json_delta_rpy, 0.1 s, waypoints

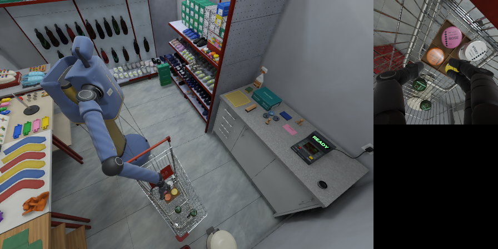R 611 -727 567, 13 -16 -98, 40 91 -9, 56, tips 0 -40 176, 15 39 178, -15 39 178. Base. Camera 786 -1082 2178, 3 60 -80, 100 -2 2

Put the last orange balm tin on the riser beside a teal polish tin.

{"arm": {"position": {"x": -0.5, "y": -1.7, "z": -40.5}, "rotation": {"roll": 0.2, "pitch": 0.0, "yaw": 0.8}, "thumb": {"thumb_x": 0.0, "thumb_y": -0.3, "thumb_z": 0.1}, "index": {"index_x": 0.0, "index_y": 0.1, "index_z": -0.4}, "middle": {"middle_x": 0.0, "middle_y": -1.3, "middle_z": -0.5}}}
